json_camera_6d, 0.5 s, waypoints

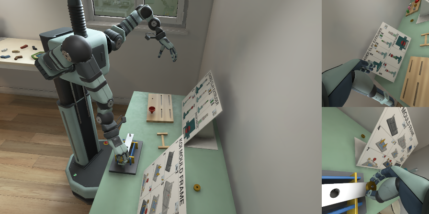R -169 226 862, -5 80 60, 62 49 -61, 21, tips 11 22 105, 20 54 105, 5 57 106, -8 37 46. L 34 -292 1163, -6 80 60, -90 -30 32, 81, tips 13 10 103, 18 -89 104, 3 -89 105, -11 -90 102. Base. Camera 792, 6 -80 -60
{"right": {"position": [-0.169, 0.226, 0.862], "rotation": [0.780, -0.349, 0.520, 0.624, 0.494, -0.605], "gripper": 0.021, "thumb": [0.011, 0.022, 0.105], "index": [0.020, 0.054, 0.105], "middle": [0.005, 0.057, 0.106], "ring": [-0.008, 0.037, 0.046]}, "left": {"position": [0.034, -0.292, 1.163], "rotation": [-0.434, 0.522, -0.735, -0.899, -0.303, 0.316], "gripper": 0.081, "thumb": [0.013, 0.010, 0.103], "index": [0.018, -0.089, 0.104], "middle": [0.003, -0.089, 0.105], "ring": [-0.011, -0.090, 0.102]}, "base": [0.000, 0.000, 0.000]}

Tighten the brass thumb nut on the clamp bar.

{"right": {"position": [-0.170, 0.227, 0.860], "rotation": [0.781, -0.346, 0.520, 0.623, 0.496, -0.605], "gripper": 0.026, "thumb": [0.011, 0.019, 0.104], "index": [0.020, 0.057, 0.105], "middle": [0.005, 0.059, 0.105], "ring": [-0.008, 0.035, 0.047]}, "left": {"position": [0.034, -0.292, 1.162], "rotation": [-0.434, 0.522, -0.734, -0.899, -0.303, 0.315], "gripper": 0.081, "thumb": [0.013, 0.010, 0.103], "index": [0.018, -0.089, 0.104], "middle": [0.003, -0.089, 0.105], "ring": [-0.011, -0.090, 0.102]}, "base": [0.000, 0.000, 0.000]}
